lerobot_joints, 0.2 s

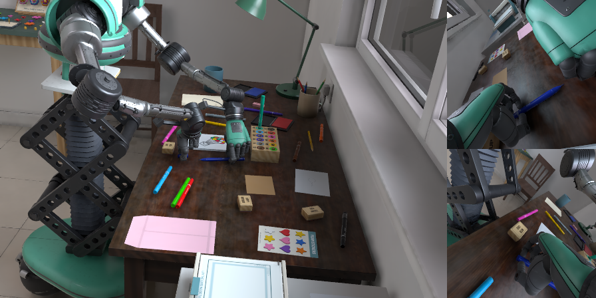R joints 51 65 -78 110 99 -53 -72, 337 -164 8, 0 0 -100, -21 98 0, 1, tips 17 36 106, 19 58 107, 6 45 63, -10 43 56, -22 41 51. L joints 50 2 -60 63 55 -56 -32, 495 -132 -4, 1 2 -100, -25 97 1, 4, tips 19 -33 105, 19 -58 108, 7 -45 62, -10 -43 56, -22 -42 51. Torso joints 260. Base. Camera 477 -1621 780, -1 90 -44, 100 5 8
{"right_j1.pos": 51.4, "right_j2.pos": 64.5, "right_j3.pos": -77.8, "right_j4.pos": 110.2, "right_j5.pos": 99.0, "right_j6.pos": -52.9, "right_j7.pos": -72.1, "right_grip.pos": 1, "right_thumb_x.pos": 17.0, "right_thumb_y.pos": 36.0, "right_thumb_z.pos": 105.6, "right_index_x.pos": 19.3, "right_index_y.pos": 57.8, "right_index_z.pos": 107.2, "right_middle_x.pos": 6.4, "right_middle_y.pos": 45.3, "right_middle_z.pos": 62.8, "right_ring_x.pos": -9.8, "right_ring_y.pos": 42.7, "right_ring_z.pos": 55.7, "right_little_x.pos": -21.7, "right_little_y.pos": 41.4, "right_little_z.pos": 51.2, "left_j1.pos": 49.6, "left_j2.pos": 1.9, "left_j3.pos": -59.7, "left_j4.pos": 63.4, "left_j5.pos": 54.9, "left_j6.pos": -55.7, "left_j7.pos": -32.3, "left_grip.pos": 4, "left_thumb_x.pos": 18.6, "left_thumb_y.pos": -32.9, "left_thumb_z.pos": 105.4, "left_index_x.pos": 18.7, "left_index_y.pos": -57.9, "left_index_z.pos": 107.8, "left_middle_x.pos": 6.6, "left_middle_y.pos": -44.9, "left_middle_z.pos": 62.4, "left_ring_x.pos": -9.8, "left_ring_y.pos": -43.0, "left_ring_z.pos": 55.7, "left_little_x.pos": -21.6, "left_little_y.pos": -41.8, "left_little_z.pos": 50.6, "t1.pos": 260.2, "forward.pos": 0.0, "left.pos": 0.0, "turn_left.pos": 0.0}

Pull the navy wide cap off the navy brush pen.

{"right_j1.pos": 51.3, "right_j2.pos": 67.7, "right_j3.pos": -77.4, "right_j4.pos": 114.4, "right_j5.pos": 98.9, "right_j6.pos": -52.9, "right_j7.pos": -70.6, "right_grip.pos": 0, "right_thumb_x.pos": 19.5, "right_thumb_y.pos": 45.3, "right_thumb_z.pos": 101.1, "right_index_x.pos": 20.5, "right_index_y.pos": 47.9, "right_index_z.pos": 101.2, "right_middle_x.pos": 6.5, "right_middle_y.pos": 44.6, "right_middle_z.pos": 63.7, "right_ring_x.pos": -10.0, "right_ring_y.pos": 42.1, "right_ring_z.pos": 56.1, "right_little_x.pos": -21.0, "right_little_y.pos": 40.6, "right_little_z.pos": 51.8, "left_j1.pos": 48.6, "left_j2.pos": 3.0, "left_j3.pos": -60.3, "left_j4.pos": 67.2, "left_j5.pos": 53.3, "left_j6.pos": -56.5, "left_j7.pos": -29.6, "left_grip.pos": 16, "left_thumb_x.pos": 17.6, "left_thumb_y.pos": -22.9, "left_thumb_z.pos": 106.4, "left_index_x.pos": 16.7, "left_index_y.pos": -69.9, "left_index_z.pos": 107.7, "left_middle_x.pos": 6.6, "left_middle_y.pos": -43.9, "left_middle_z.pos": 68.4, "left_ring_x.pos": -9.8, "left_ring_y.pos": -42.0, "left_ring_z.pos": 57.7, "left_little_x.pos": -21.2, "left_little_y.pos": -41.0, "left_little_z.pos": 51.2, "t1.pos": 260.2, "forward.pos": 0.0, "left.pos": -0.1, "turn_left.pos": 0.0}
